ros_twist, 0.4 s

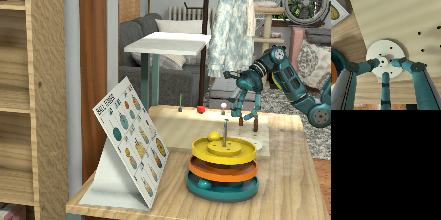R 484 80 125, 23 17 -96, -70 -65 -28, 32, tips 0 -25 152, 21 12 152, -20 12 152. Base. Camera 431 1729 585, 18 -95 -27, -98 -20 3

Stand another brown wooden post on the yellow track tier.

twist: {linear: {x: -0.072, y: -0.212, z: -0.040}, angular: {x: 0.02, y: -0.16, z: -0.34}}
gripper: {position: 0.025}
thumb: {thumb_x: 0.000, thumb_y: 0.006, thumb_z: -0.001}
index: {index_x: -0.004, index_y: -0.002, index_z: 0.000}
middle: {middle_x: 0.004, middle_y: -0.004, middle_z: -0.001}
cmd_vel: {linear: {x: 0.000, y: 0.000}, angular: {z: 0.000}}
